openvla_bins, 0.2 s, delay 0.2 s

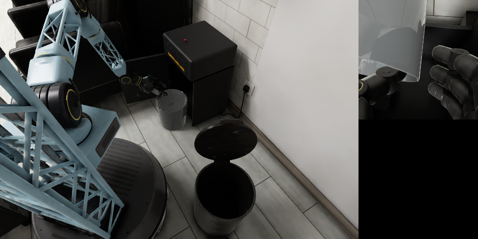R -110 -191 1408, 76 26 60, -34 -64 69, 33, tips 0 -29 176, 30 28 178, 0 28 178, -30 28 178. Camera 1196, -3 -62 -78

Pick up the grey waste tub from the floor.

128 132 134 128 128 128 41 128 132 126 128 128 128 128 128 128 128 128 128
